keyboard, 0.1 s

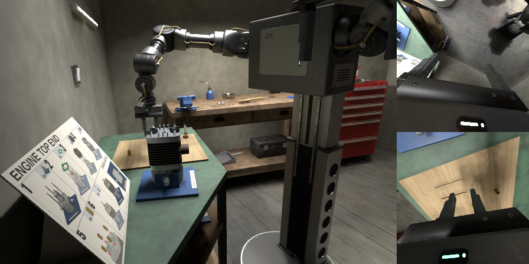R -216 293 961, 0 100 0, -99 0 -12, 35. L 210 -2 357, 0 100 0, 51 0 -86, 110. Base. Camera 425, -1 30 95, 100 4 0

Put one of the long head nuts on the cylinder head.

R> a7 f15 w17
